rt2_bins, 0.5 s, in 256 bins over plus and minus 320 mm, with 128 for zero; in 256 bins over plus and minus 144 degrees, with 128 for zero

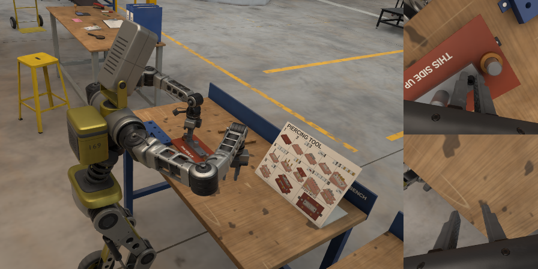R 374 -360 192, 0 0 -100, 87 -50 0, 35. L 438 39 127, -3 3 -100, 74 67 0, 12. Base. Camera -392 -1165 1032, 51 69 -51, 83 -55 10

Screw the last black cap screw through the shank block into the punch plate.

0 128 128 128 128 128 128 173 128 128 128 128 128 151 193 128 128 128
